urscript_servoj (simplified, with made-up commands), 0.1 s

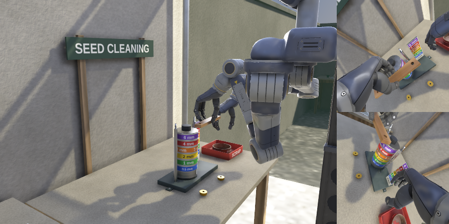R joints 86 72 -96 122 77 -58 -10, 381 -216 203, 0 1 -100, 71 70 0, 44, tips 15 17 124, 21 76 126, 4 76 125, -13 77 122, -27 79 109. L joints -75 39 31 123 -46 -114 4, 360 -6 287, 0 0 -100, -100 10 0, 22, tips 15 -27 124, 21 -65 125, 4 -64 125, -12 -62 122, -28 -61 109. Torso joints 610. Base. Camera -139 1008 561, 55 -81 -21, -83 -56 0
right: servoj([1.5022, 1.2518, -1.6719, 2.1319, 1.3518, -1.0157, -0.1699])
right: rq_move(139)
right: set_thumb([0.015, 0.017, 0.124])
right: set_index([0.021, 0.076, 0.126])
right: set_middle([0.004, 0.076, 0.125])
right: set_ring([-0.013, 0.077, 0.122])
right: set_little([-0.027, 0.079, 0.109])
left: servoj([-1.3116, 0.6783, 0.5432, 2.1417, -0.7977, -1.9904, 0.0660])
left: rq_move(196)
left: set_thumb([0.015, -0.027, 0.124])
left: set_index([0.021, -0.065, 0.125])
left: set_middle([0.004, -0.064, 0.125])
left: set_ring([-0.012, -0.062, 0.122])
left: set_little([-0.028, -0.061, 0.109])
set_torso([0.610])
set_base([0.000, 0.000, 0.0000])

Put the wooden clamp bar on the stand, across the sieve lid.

right: servoj([1.4987, 1.2534, -1.6688, 2.1325, 1.3525, -1.0175, -0.1655])
right: rq_move(138)
right: set_thumb([0.015, 0.016, 0.125])
left: servoj([-1.2833, 0.8374, 0.6885, 2.0055, -0.8347, -1.8559, -0.0749])
left: rq_move(236)
left: set_thumb([0.015, -0.055, 0.115])
left: set_index([0.020, -0.049, 0.120])
left: set_middle([0.005, -0.056, 0.122])
left: set_ring([-0.013, -0.057, 0.120])
set_torso([0.609])
set_base([0.000, 0.000, 0.0001])
